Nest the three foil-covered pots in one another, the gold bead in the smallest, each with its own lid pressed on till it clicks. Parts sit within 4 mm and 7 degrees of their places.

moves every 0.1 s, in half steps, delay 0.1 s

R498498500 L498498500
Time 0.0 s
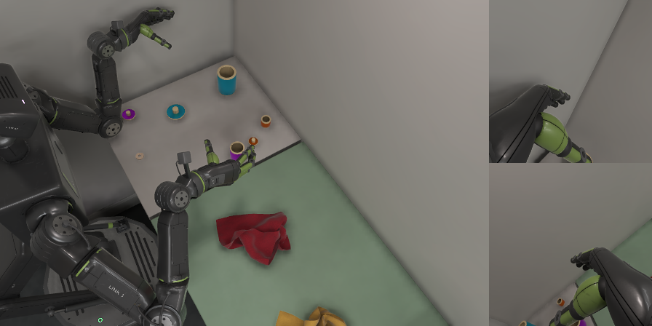C559 R495743406511533594599505486096t515488623i521606624m504606625r487607622l472604602e458774305 L446750519591541509499524403096t515512623i521394624m504394625r487393622l472396602e389809471

R498492500 L498492500
R498478500e500482500 L498478500e500482500
R496462500e500464500 L496462500e498464498
R496448500e502452500 L496450500e500454500
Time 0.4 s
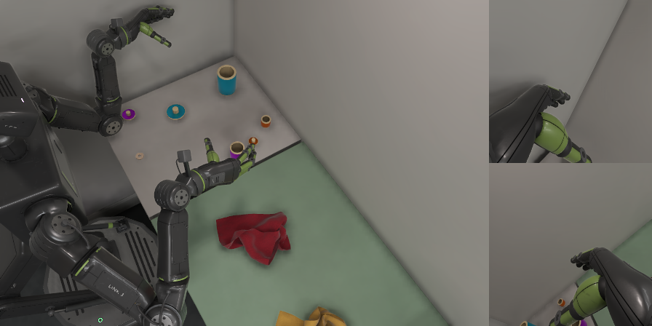C559 R495739406511533594599505486096t515488623i521606624m504606625r487607622l472604602e458770305 L446745519591541509499524403096t515512623i521394624m504394625r487393622l472396602e389805472

R496446500e504452504 L498448500e506452504
R498452502e504456504 L498452502e504454504
R498460502e500460500 L498460502e498460498
R498470500e494466496 L496472500e491470491
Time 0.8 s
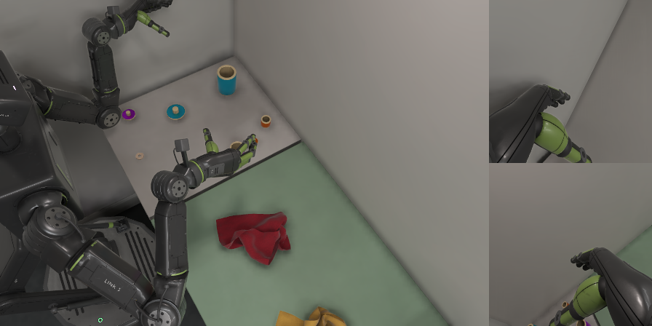C559 R495728406511533594599505486096t515488623i521606624m504606625r487607622l472604602e459760305 L446735520591541509498524403096t515512623i521394624m504394625r487393622l472396602e390795472

L496488500
hold
hold
hold
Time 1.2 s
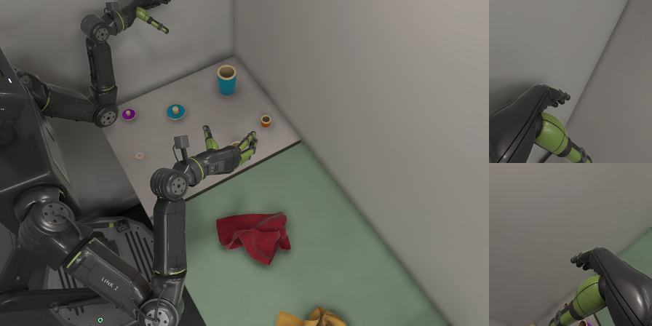C559 R495727405511533594599505486096t515488623i521606624m504606625r487607622l472604602e458758304 L445734519591541509498524403096t515512623i521394624m504394625r487393622l472396602e389793471

hold
B500499500
B500493498
B501483496
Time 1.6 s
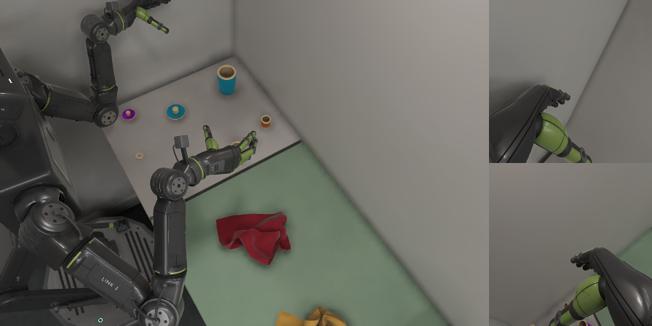C559 R495727404512533594599505486096t515488623i521606624m504606625r487607622l472604602e458758303 L446734519591541508498524403096t515512623i521394624m504394625r487393622l472396602e389793470

B502472493
R503500488 B503463491
B503455489
L500496494 B503448488
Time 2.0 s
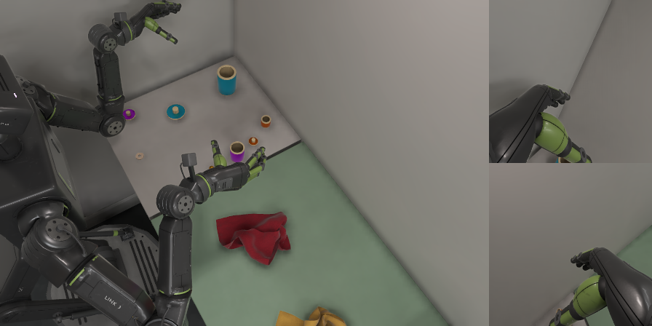C559 R504727388514533593598505483096t515488623i521606624m504606625r487607622l472604602e463758287 L457734503591541506496524403096t515512623i521394624m504394625r487393622l472396602e399793456

B503444487
B503442486
B503441486
B504443486
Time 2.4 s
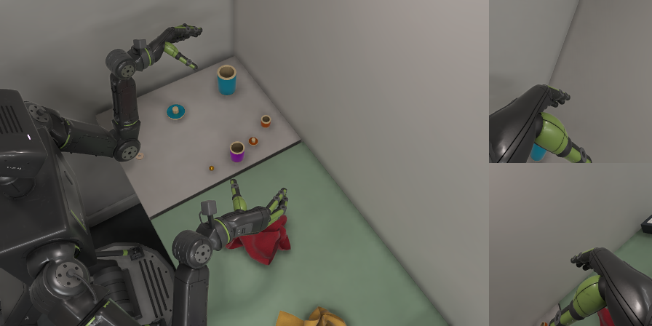C559 R517727356518533593598505479096t515488623i521606624m504606625r487607622l472604602e471758261 L476734473591541502491524403096t515512623i521394624m504394625r487393622l472396602e414793432

B504445487
B503450488
B502458490
B502467492
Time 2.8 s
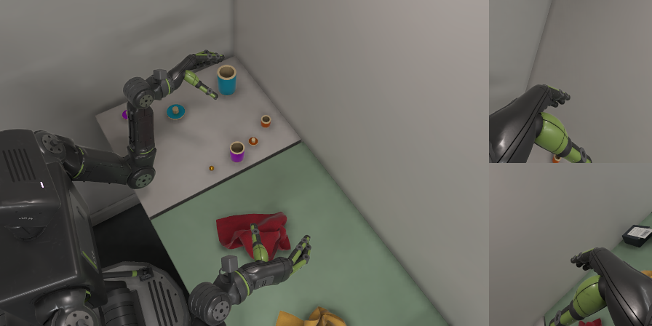C559 R525727333521533592597506476096t515488623i521606624m504606625r487607622l472604602e477758238 L488734452591541499488524404096t515512623i521394624m504394625r487393622l472396602e426793411

B502476494
B501487497
hold
hold
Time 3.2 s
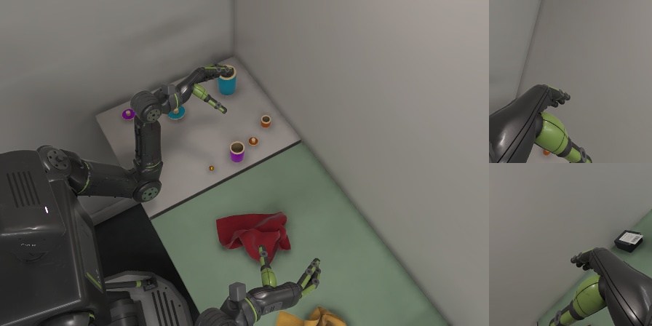C559 R528727327522533592597505475096t515488623i521606624m504606625r487607622l472604602e480758231 L492734446591541498487524404096t515512623i521394624m504394625r487393622l472396602e430793405

hold
hold
hold
hold
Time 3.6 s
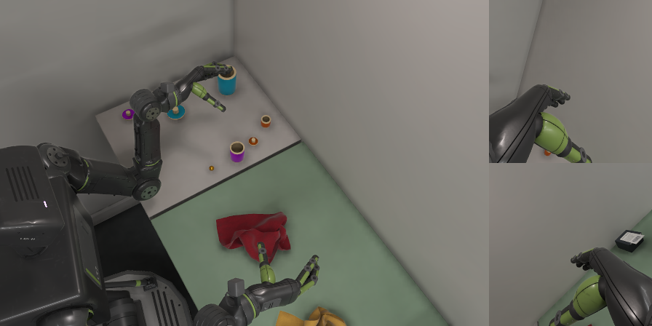C559 R527727327522533592597505475096t515488623i521606624m504606625r487607622l472604602e479758231 L492734446591541498487524404096t515512623i521394624m504394625r487393622l472396602e430793405

hold
hold
hold
hold
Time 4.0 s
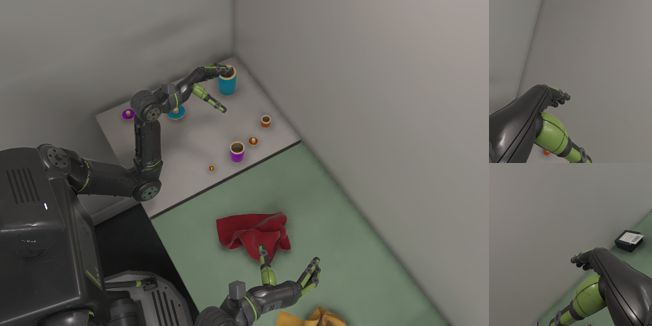C559 R528727327522533592597505475096t515488623i521606624m504606625r487607622l472604602e479758231 L492734446591541498487524404096t515512623i521394624m504394625r487393622l472396602e430793405

Li499500500m500513500r500505501
Li496500500m500539491r500528499l501515506
Li495500500m501556468r501559478l505546502
Li496500500m502544454r502557452l507562477
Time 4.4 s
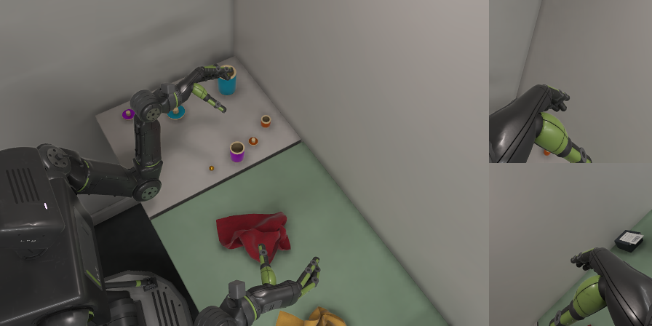C559 R528727327522533592597505475096t515488623i521606624m504606625r487607622l472604602e479758231 L492734446591541498487524404082t515512623i517394624m504436613r486429618l474417609e430793405

Lm502520462r503531449l505544453
Lr501507469l502516461
Lm500501494l500500480
hold
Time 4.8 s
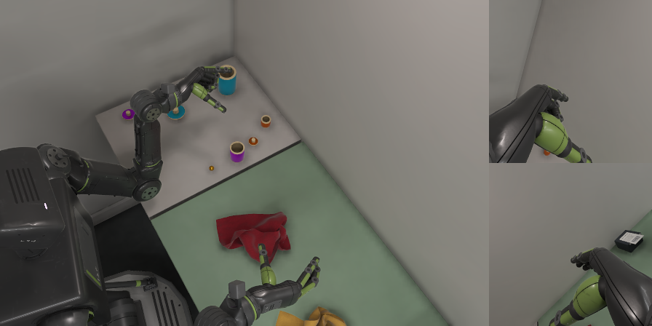C559 R528727327522533592597505475096t515488623i521606624m504606625r487607622l472604602e479758231 L492734446591541498487524404072t515512623i516395624m506456575r490460567l478461563e430793405

L496508500t500491501i499514501m500500499l501500497e488508505
L490530497500500502500t500488501i499517501e457524514
L485556493498502506500t500486501i500514501e423536528
L481580492495504512500t500488500i500513500e399540534
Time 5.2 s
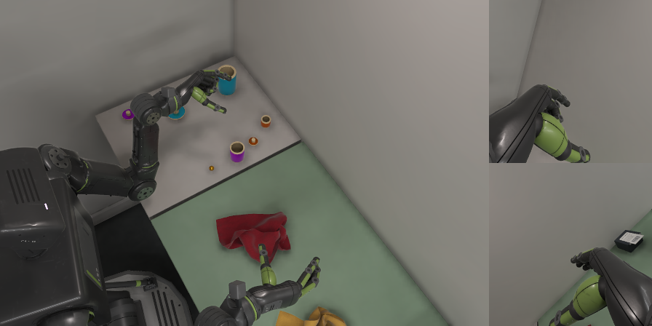C559 R528727327522533592597505475096t515488623i521606624m504606625r487607622l472604602e479758231 L490741445590543498486523404051t515500624i515411625m506456574r490460567l479461560e421798408

L479596490495506516500t500487500i500513500e398538516
L477600488495506518500t500488500i500511500e415536487
L479600486495506518500t500489500i500507500e426532470
L479602486495506518500t500490500i500505500e429526466
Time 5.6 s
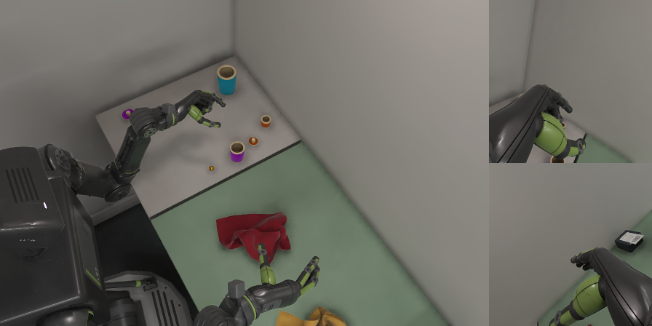C559 R527727327522533592597505475096t515488623i521606624m504606625r487607622l472604602e479758231 L486763442584554492479517404029t515485624i515425625m506456574r490460567l479461560e401806407

L479602488495504518500t500498500i500502500e430520470
L477604488494504520500t501488498i502516497m500500498r500499498l500499498e425514482
L479602488494506520500t500496500i500503500m499500500r500499500l500499500e427506486
L479602488495506518500t500495499i500504499m500500501r500499500e428500492
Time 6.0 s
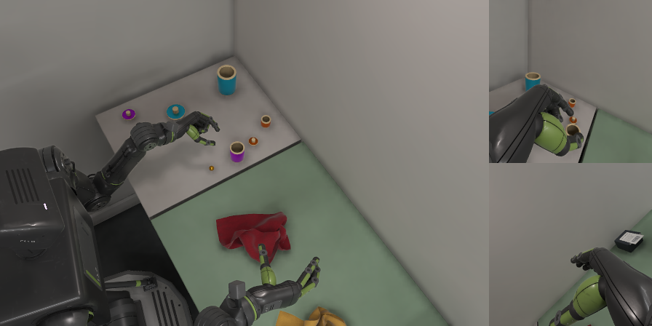C559 R528727327522533592597505475096t515488623i521606624m504606625r487607622l472604602e479758231 L481786439575565486474510404014t516475624i516436624m506456573r490460565l478460559e385809401

L479600488495506518500t499502501i499494501r500500501l500501501e439500491
L479598486495506518500e451500484
L481588488497504516500e461500483
L485572491497504514500l501500500
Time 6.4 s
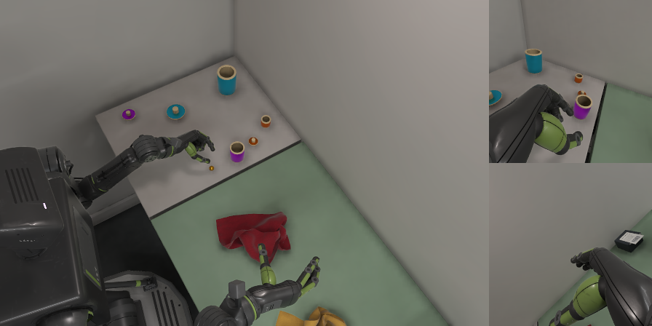C559 R528727327522533592597505475096t515488623i521606624m504606625r487607622l472604602e479758231 L476810436564574480469502405019t515477625i515430625m506456575r490460566l478461560e373809398

L489550493497504510500
L494522498
hold
hold
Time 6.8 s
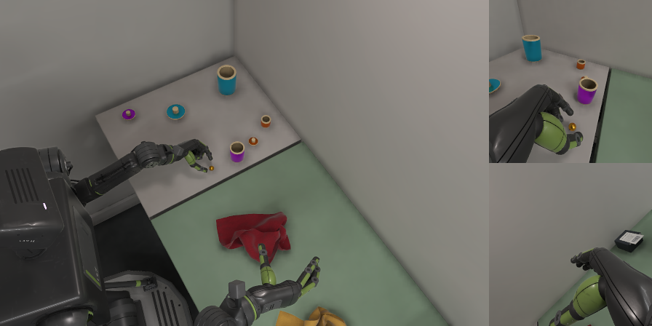C559 R528727327522533592597505475096t515488623i521606624m504606625r487607622l472604602e479758231 L475815435562576479468500405019t515477625i515430625m506456575r490460566l479461560e371809398

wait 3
L498496500
hold
L498496502
hold
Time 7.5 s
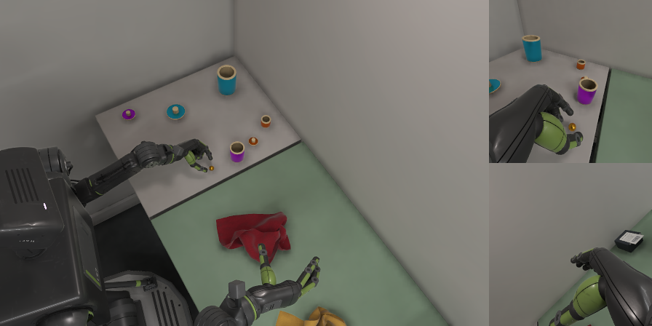C559 R528727327522533592597505475096t515488623i521606624m504606625r487607622l472604602e479758231 L475815435562576479468500405019t515477625i515430625m506456575r490460566l479461560e371809398

hold
L502516506
L505532512
L505536510
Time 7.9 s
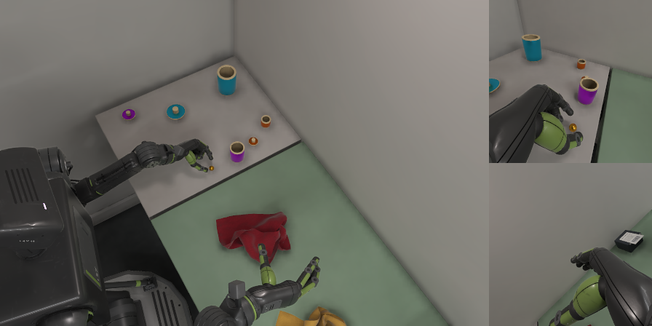C559 R528727327522533592597505475096t515488623i521606624m504606625r487607622l472604602e479758231 L476818436562576479468500405019t515477625i515430625m506456575r490460566l479461560e371809398

L503532506
L500526502
L498518500
L498514500
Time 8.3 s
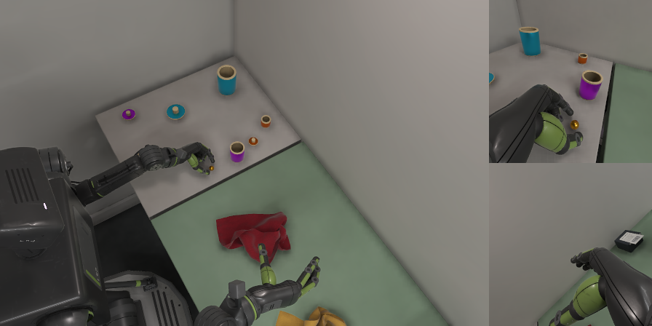C559 R528727327522533592597505475096t515488623i521606624m504606625r487607622l472604602e479758231 L477824437562576479468500405019t515477625i515430625m506456575r490460566l479461560e370809396

L498510500
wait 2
L498500500
hold
Lt500494500i500504500
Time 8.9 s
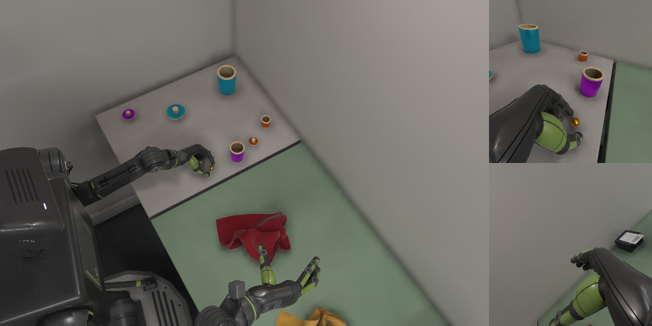C559 R528727327522533592597505475096t515488623i521606624m504606625r487607622l472604602e479758231 L477826437562576479468500405019t515477625i515430625m506456575r490460566l479461560e370809396

L498496500
L500494500t500494500i500504500
Lt500495500i500504500
Lt500495500i500504500
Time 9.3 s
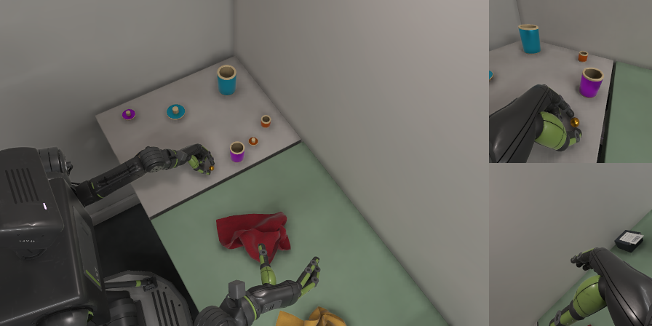C559 R528727327522533592597505475096t515488623i521606624m504606625r487607622l472604602e479758231 L477825437562576479468500405010t515470625i515435625m506456575r490460566l479461560e370809396

Lt500495500i500505500
Lt500495500i500505500
Lt500498499i500501499
Lt500494498i501506498m500500499r500500499l500500499
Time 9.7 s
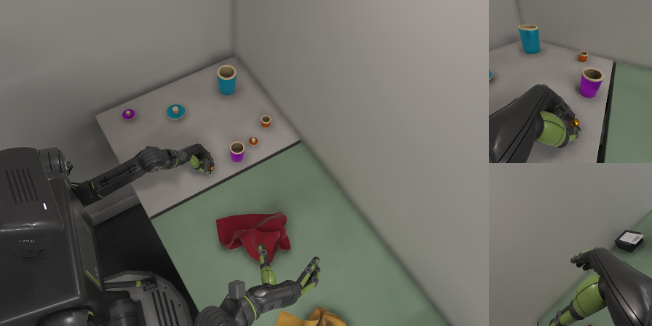C559 R528727327522533592597505475096t515488623i521606624m504606625r487607622l472604602e479758231 L477825437562576479468500405005t515467625i515437626m506456575r490460566l479461560e370809396

Lt501489496i502510497m500500497r500500497l500500497
Lt501487495i502512496l501500497
L498496502t501488496m500500497r500500497
L500484502t501488496i502512496m500500497r500500497l501499497
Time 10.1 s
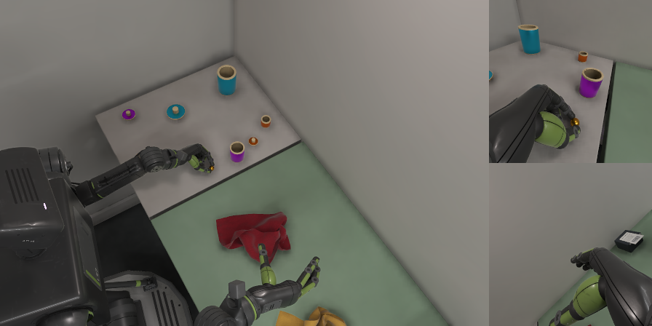C559 R528727327522533592597505475096t515488623i521606624m504606625r487607622l472604602e479758231 L477825437562576479468500405003t515465624i516439625m506456571r490460563l479461557e370809396

L502468504m500500497
L509450513500498500500m500500497r500500497l500500498
R498498500 L518438522m500500497r500500497l500500498
L531434537500498500500
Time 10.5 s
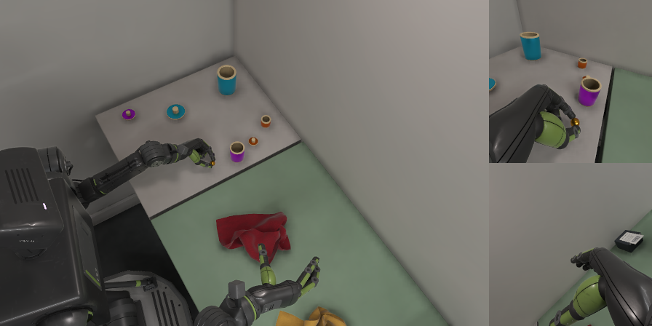C559 R527727327522533592597505475096t515488623i521606624m504606625r487607622l472604602e479758231 L479816440562576480469500405003t515465624i516439625m507456568r490460560l479460554e375809400

L544436552500496500500m500500497r500499497l500499498e567486558
L559454565500496500500e575480560
L566474574500496500500m500500497l500499499
L570490580500496500500
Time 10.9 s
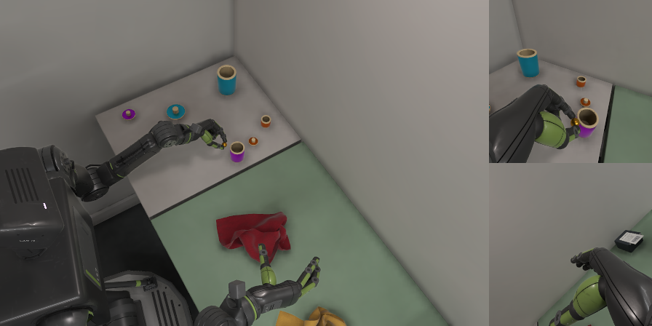C559 R528727327522533592597505475096t515488623i521606624m504606625r487607622l472604602e479758231 L492806453562576481471500404003t515465624i516439625m507456564r490459557l478459552e391805412

L570498580500496500500i501512496m500499498r500499499l500499499
L568508578500496500500
L566516574502494498500
L557522565t502488496r499498499
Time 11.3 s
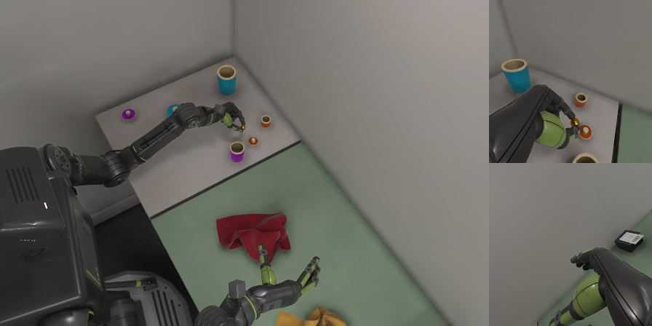C559 R528727327522533592597505475096t515488623i521606624m504606625r487607622l472604602e479758231 L507808471563576483474499403004t515465624i516439625m507455562r490458556l478458551e407798420

L546524552500496500500
L535522541
L526516528
L511508513502498498500
